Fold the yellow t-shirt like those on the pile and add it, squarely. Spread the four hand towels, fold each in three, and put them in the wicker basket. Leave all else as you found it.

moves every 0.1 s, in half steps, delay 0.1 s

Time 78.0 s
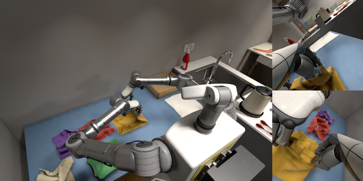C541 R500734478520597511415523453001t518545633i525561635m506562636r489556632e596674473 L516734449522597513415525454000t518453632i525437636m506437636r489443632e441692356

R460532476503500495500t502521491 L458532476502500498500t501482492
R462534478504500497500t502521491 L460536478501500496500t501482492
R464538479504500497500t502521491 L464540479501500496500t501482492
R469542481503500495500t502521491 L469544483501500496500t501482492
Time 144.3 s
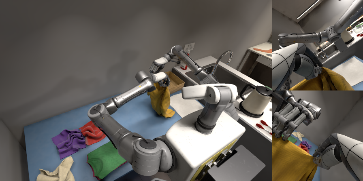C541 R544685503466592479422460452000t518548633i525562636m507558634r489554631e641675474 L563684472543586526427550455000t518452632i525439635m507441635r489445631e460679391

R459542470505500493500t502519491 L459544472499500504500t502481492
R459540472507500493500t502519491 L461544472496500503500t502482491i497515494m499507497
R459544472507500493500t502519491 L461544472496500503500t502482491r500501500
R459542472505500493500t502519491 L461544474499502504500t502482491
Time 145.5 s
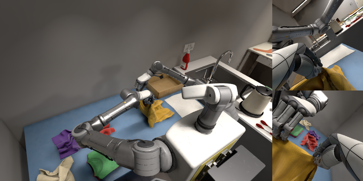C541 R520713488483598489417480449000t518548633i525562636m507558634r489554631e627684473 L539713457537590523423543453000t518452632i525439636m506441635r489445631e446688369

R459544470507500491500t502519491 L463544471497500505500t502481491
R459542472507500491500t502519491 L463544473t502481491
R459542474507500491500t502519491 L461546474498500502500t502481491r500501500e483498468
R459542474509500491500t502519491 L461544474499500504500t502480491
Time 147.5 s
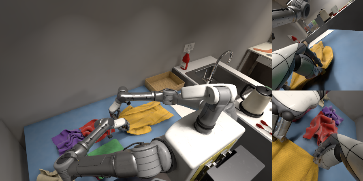C541 R476762461521597512417524449000t518548633i525562636m507558634r489554631e570693452 L495762430531593519421536451000t518452633i525439636m506441635r489446632e437696331

R486520488504500497500t502519491 L486520488t502480491
R495506495t502519491 L497508494t502480491
Rt502519491 Lt502480491
R504496499t502519491 Lt502480491
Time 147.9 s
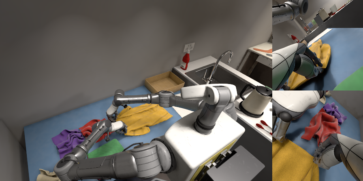C541 R474765460522597514418526449000t518548633i525562636m507558634r489554631e566693449 L493765429530593519421536451000t518452633i525439636m506441635r489446632e437697330

R504498497502500500500t502519491 Lt502480491
Rt502519491 Lt502480491
Rt502519491 Lt502480491
Rt502519491 L502498500t502480491
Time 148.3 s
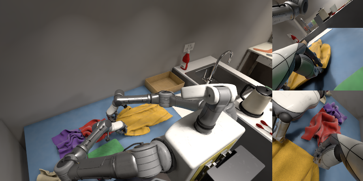C541 R474765460523596514418527450000t518548633i525562636m507558634r489554631e566693449 L493765429530593518421536451000t518452633i525439636m506441635r489446632e437697330

Rt502519491 Lt502481491
Rt501513494i498487495m499496498r500502500 L504498499500500502500t501486494i498513495m500505497r500499500
R504498499498500502500t499501499i499494498m499500500r500505500 Lt500498499i499506498m501501499r500495500
Rt498491502i500501499m500505501r500509500 L502498498498500502500t498509501i499499499m501496500r500491500
R504496499497500505500i500499499m500503501r500506500 L502498500498500502500t499508501i499500499m501498500r500494500
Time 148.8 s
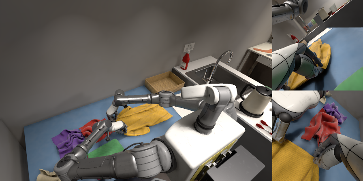C541 R474765460522597514418526449000t518547633i525562636m506558635r489557631e566693449 L493765429530594518420535451000t518453633i526439636m506441635r489443631e437697330

R504496499497500505500t498489502i500503500m500507501r500506500 L504496499497500505500t498511502i499496500m500494501r500494500
R506496499497500505500t499496500i500502500m500502500r500502500 L504496499497500507500t499505501i500497500m500498500r500498500
R506496499497500505500t499495500i500505500m500505500r500505500 L504496499497500507500t499505500i500495500m500495500r500495500e492484515
R504496499497500507500t500499500i500501500m500501500r500501500 L504494499497500509500t500501500i500499500m500499500r500498500e493484517
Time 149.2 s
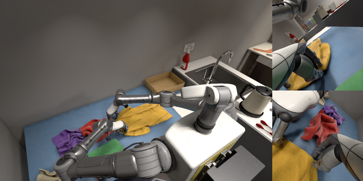C541 R474764460519597512417522449010t516537634i525563635m506564636r489564631e568694450 L493765429526595516419531450011t516463635i525437635m507436635r489436631e436696331

R504496499497500507500t499497500i500504500m500504500r500504500 L504494499495500509500t499503500i500496500m500496500r500495500
R504494499497500505500t500499500i500502500m500501500r500502500 L504494501493500509500t500502500i500498500m500498500r500498500
R504494499497500505500t499496500i500505500m500504500r500505500 L504494501493500509500t499505500i500495500m500495500r500495500
R504494499497500507500t500499500i500501500m500501500r500501500 L504494499496500511500t500501500i500499500m500499500r500499500
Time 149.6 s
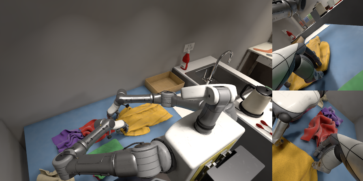C541 R474764460515598509416518448016t516535634i525567635m506567635r489567631e570695451 L493764429521597513417524449017t516466634i525433635m507433635r489432631e435692333

R506494499497500507500t499496500i500504500m500504500r500504500 L504494499496500511500t499504500i500496500m500496500r500496500
R506490499497500507500t500499500i500501500m500501500r500501500 L504490499494500511500t500501500i500498500m500499500r500499500
R506478499497500507500t499495500i500504500m500504500r500504500 L504478499492500513500t499505500i500495500m500495500r500495500
R509466503495502507500t500499500i500501500m500501500r500501500 L502466498490498516500t500501500i500499500m500499500r500499500
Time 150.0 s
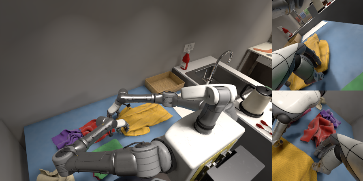C541 R474762460511599507416513448022t515532634i525570635m506570635r489571631e573696452 L493762429513599508416515448024t515469634i525429635m507429635r489429631e434690336

R509456503495504507500t499496500i500504500m500504500r500504500 L501456494489496518500t499504500i500496500m500496500r500496500
R511452502495504507500t500499500i500501500m500501500r500501500 L499454492489494518500t500501500i500499500m500499500r500499500
R511456502497506505500t499496500i500504500m500504500r500504500 L497458492492496513500t499504500i500496500m500496500r500496500
R513464504t499496500i500504500m500504500r500504500 L497464492493496509500
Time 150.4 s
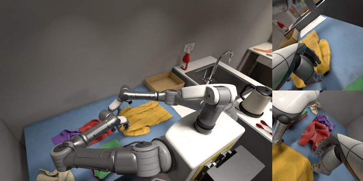C541 R475754460506600504414507450028t515528634i525573635m506573636r489574631e578696456 L492754427501600501417501445031t515473634i525426635m507426635r489425632e432684339

R515470504500504500500 L497468492495496507500
R517470505500506500500t500499500i500500501m500501500r500501500e515486516 L497470494495496507500
R521470507500506500500t500499500i500501500m500501500r500501500 L497470494495498507500t500501500i500499500m500499500r500499500
R523468506500506500500 L499470492495498507500
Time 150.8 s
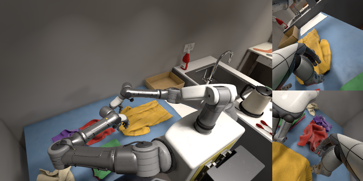C541 R479747462506600504412507454035t514525634i525576636m506577636r489577631e583693460 L490747426495600497418494443036t514475634i525423635m507423635r489423632e430678339

R528470508500506500500 L498472490497496505500
R532470507500506500500t500499500 L497472492497496505500
R535470507500506498500 L497472492495496505500
R538472510500506498500 L496472490495496507500
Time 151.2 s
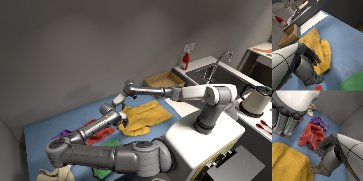C541 R484741463506600504410507457037t514524634i525578635m506577636r489578631e588693463 L489742424492600494420490441037t514476634i525423635m507423635r489422632e429676339

R540472510500506500500 L496472490497496507500
R544472511500508500500 L498472490497498505500t500501500m500499500r500499500
R549472513500508498500 L496474490497498505500
R551472512500508498500 L496474490497496505500
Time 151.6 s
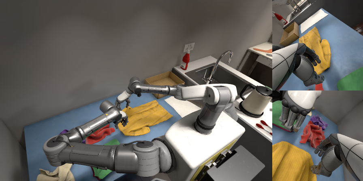C541 R493735466507600504407508463037t514524634i525578635m506577636r489578631e599692467 L487736422488599491422485439038t514476634i525423635m507422635r489421632e428670339

R553474512500508498500 L497474492497496505500
R555474514500508498500t500499500i500501500m500501500r500501500 L497474492497496505500i500499500
R559474513500508498500 L496476490497496505500
R563476514500508498500 L496476488496496503500
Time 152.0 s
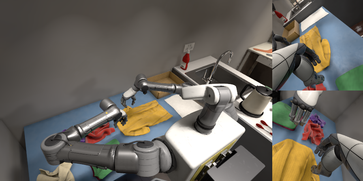C541 R503730469508600504406508468038t514524634i525578635m506578636r489579631e607691469 L486731421485598489424482437039t514477634i525422635m507422635r489421632e427668338

R565478516499508496500 L496476488496496503500
R567476516499510496500 L496478488496496503500
R572478517499510496500 L496480488496498503500
R574480519499510496500 L494480489496498503500
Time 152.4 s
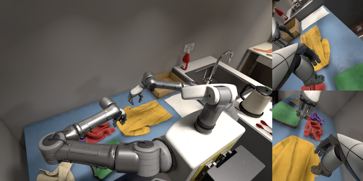C541 R517726472510599503404510475039t514523634i525578635m506578636r489579631e620689471 L485727418484598486426479436039t514477634i525422635m507422635r489421632e427664337

R576480518499510496500 L494480489498496502500
R578480518499510496500 L494482489498496502500
R582480519501510494500 L496482486498496502500
R584482521501510494500 L496484486498496502500
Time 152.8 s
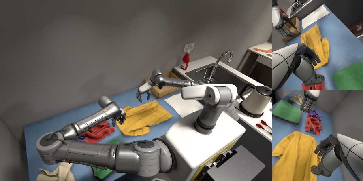C541 R533722477512599503402512482039t514523634i525578635m506578636r489579631e634686472 L483723416483597484428477434039t514477634i525422635m507422635r489421632e426661335

R588484521501510494500 L494486487498496502500
R591486522499512494500 L494486487498496502500
R593486522499512494500 L494486485e499484494
R595486524501512492500 L494488485498498502500e496480490
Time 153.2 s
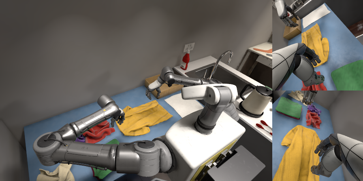C541 R554718482516599502402516491039t514523634i525578635m506578636r489579631e655679469 L482720413482597483431475432039t514477634i525422635m507422635r489421632e425657332

R599488523501512492500 L494490485498496502500e499488494
R601490525499512492500 L492492485
R603490524499512492500 L492494485498496500500
R601490525498512490500 L494494485
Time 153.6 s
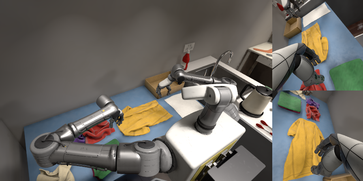C541 R575716488521598500402521500039t514523634i525578635m506578636r489579631e672670462 L480718410481596481433474431039t514477634i525422635m507422635r489421632e425655329

R584494519499510492500 L496494486500498500500
R561496515499508494500 L496496490500498500500
R533498507501504496500 L497500494
hold
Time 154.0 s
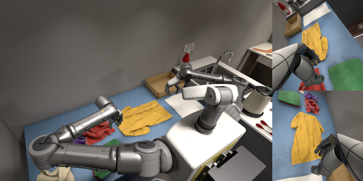C541 R589715491525597499403525505039t514523634i525578635m506578636r489579631e681664457 L479717408482596481434473430039t514477634i525422635m507422635r489421632e425654327

hold
L500498498
hold
hold
R499496496 L499498496
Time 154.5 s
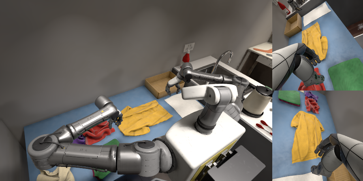C541 R589715491526597499403526505039t514523634i525578635m506578636r489579631e681664457 L479718409482596481434473430039t514477634i525422635m507422635r489421632e425654327

hold
hold
L500498498
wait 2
R496500503500498500500 L516498510
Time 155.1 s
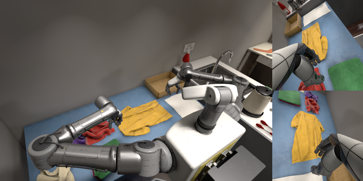C541 R589715491526597499404526505039t514523634i525578635m506578636r489579631e681663458 L479717408482596481434473430039t514477634i525422635m507422635r489421632e425653327

R493504507500494500500 L532500523502502500500
R490508514500492502500 L551502539504506497500
R487508520500488502500t500501500i500499500m500499500r500499500 L564504549504508497500i500501500m500501500r500501500
R487510520500486502500 L573506553504508497500
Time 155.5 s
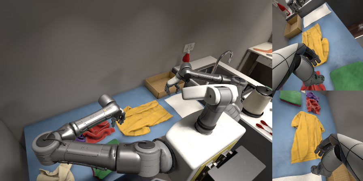C541 R588716493525597500403525502039t514523634i525578635m506578636r489579631e679665459 L485718413482597482432475431039t514477634i525422635m507422635r489421632e425657334

R487512520501486504500 L571506554503506495500t500499500
R487512518501488504500 L571508552503506495500
R486512516501488504500t500501500i500499500m500499500r500499500 L571510550506508497500m500501500r500501500
R484514517501488504500 L571512550505508495500i500501500
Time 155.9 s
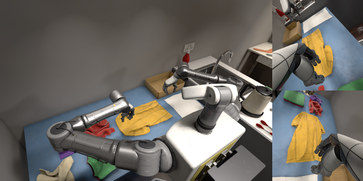C541 R585719498523597502403523492037t514524634i525578635m506577636r489578631e675668461 L500720425483597484428477434037t514476634i525423635m507423635r489422632e430664352

R485514519500488502500r500499500 L569514550505506495500t500499500
R485516519498486502500 L569516550505506495500
R485516519499486504500t500501500i500499500m500499500r500499500 L568516548505506495500r500501500e543522564
R484518517501488504500 L568516548505506495500
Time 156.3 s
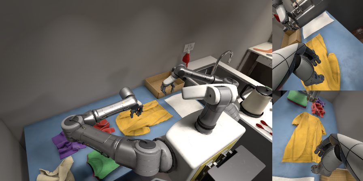C541 R581723503520598503404521481036t514525634i525577635m506577636r489577631e668673464 L517723438486598488424481438036t514475634i525424635m507423635r489423632e441671371

R486518514501488504500 L566516548505506495500t500499500m500501500
R486518514501488504500 L566518546505504495500i500501500
R484518515501488504500t500501500i500499500r500499500 L566518546505504495500
R482520515499488504500 L566520546505504495500
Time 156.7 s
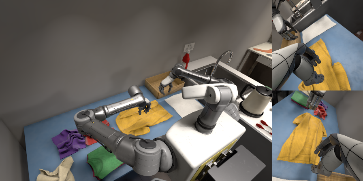C541 R578727506518598504405518474034t514525634i525576635m506576635r489576631e665675465 L529727448488599490421484440035t514475634i525424635m507424635r489424631e448674381

R482520513499488504500m500499500 L566524546505506495500t500499500m500501500r500501500
R482522513501488506500 L566528546507506495500i500501500
R481524511501488506500t500501500 L564528547507504493500
R479526509499488504500 L564532545507504493500
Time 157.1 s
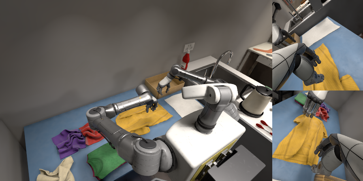C541 R574732510514599505407514465033t515526634i525575635m506575635r489576631e659679467 L544732458491599493419488443033t515474634i525425635m507425635r489424631e461680391

R477528510499488504500i500499500m500499500r500499500 L564534545507504493500t500499500
R477528510499488506500 L563538543505504495500
R477530508499488506500 L561540543505504495500m500501500r500501500
R477532506497488505500 L563540543507502493500i500501500
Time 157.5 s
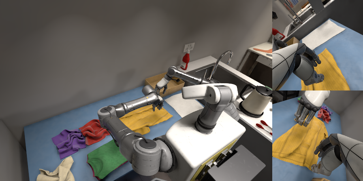C541 R569739513509600504411510456031t515527634i525574635m506574635r489575631e651684468 L559741470495600496416494446032t515473634i525425635m507425635r489425631e478686400

R477530506497488505500 L559540541507502493500
R479524505499490504500 L548536533505502495500
R484516502501494504500 L534526523505502495500
R494508499500496502500 L518512509
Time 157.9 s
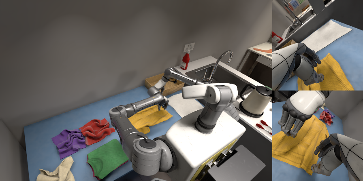C541 R564746515505600502414505448031t515527634i525574635m506574635r489575631e644687469 L571749478499600499415498447031t515473634i525426635m507426635r489426631e490690404

hold
hold
hold
R500498498
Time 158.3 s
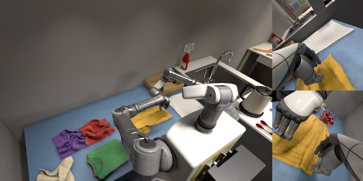C541 R564747515504600502415505447031t515527634i525574635m506574635r489575631e643687469 L573750479500600500415500448031t515473634i525426635m507426635r489426631e491691404

hold
L498498498
R498496498 L496498499
hold
hold
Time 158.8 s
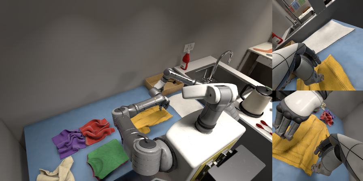C541 R564747515504600502415505447031t515527634i525574635m506574635r489575631e643687469 L572750480500600500415500447031t515473634i525426635m507426635r489426631e491691403

hold
R497510496500500502500 L508508501
R495526497499500504500 L517520503502500498500
R493540497495500509500 L525532504
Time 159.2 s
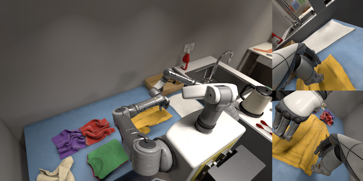C541 R563748515504600502415504447031t515527634i525574635m506574635r489575631e643688469 L573752480500600500415500447031t515473634i525426635m507426635r489426631e491691404

R489548498496500511500 L528538508502500498500
R489546498497500509500 L526538508501500496500e537512504
R491542495499500504500 L521536505e532502507
R495536497 L514530500e524496508
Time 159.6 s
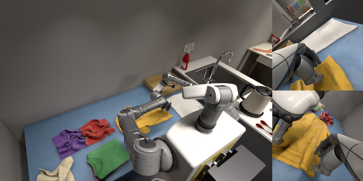C541 R561758515497600499415497447031t515527634i525574635m506574635r489575631e639693467 L579760482503600500415503448031t515473634i525426635m507426635r489426631e499695404

R497530496 L508524499e519494507
R498526498 L506520499502500500500e517494505
R497522496 L506518499e515494506
R499514496 L502514500e513492506
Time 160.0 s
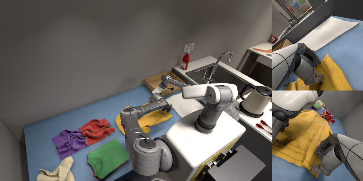C541 R561765515497600499415497447031t515527634i525574635m506574635r489575631e636696466 L581765483503600501415503448031t515473634i525426635m507426635r489426631e502694405

R502506498 L502508498e511492506
R500500498 Le507494503
hold
hold
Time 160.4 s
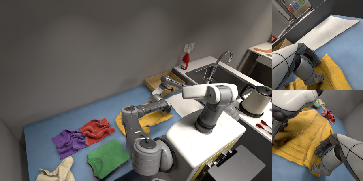C541 R561767515497600499415497447031t515527634i525574635m506574635r489575631e635697466 L582767483503600501415503448031t515473634i525426635m507426635r489426631e503692406

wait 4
R499496494
hold
hold
hold
R500498498 L499498496
R500500498 L499500496
